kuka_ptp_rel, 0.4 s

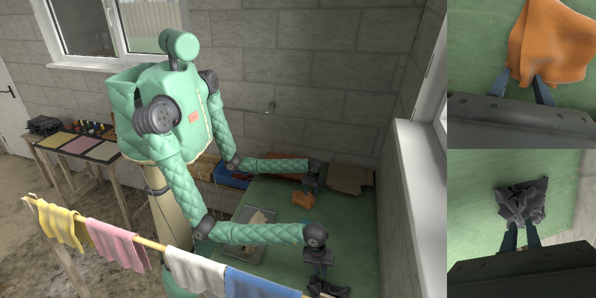R joints 19 6 0 92 3 -97 -90, 819 -302 938, 24 -4 -97, 97 0 24, 18. L joints 10 4 3 92 4 -102 -94, 704 311 824, -1 0 -100, -100 1 1, 46. Torso joints 943. Base. Camera 769 -1052 1974, -36 77 -53, 92 39 -6

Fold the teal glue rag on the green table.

L: PTP_REL {A1 -0.15, A2 0.04, A3 -0.02, A4 0.20, A5 0.03, A6 0.32, A7 0.01}
L: GRIP(39.8)
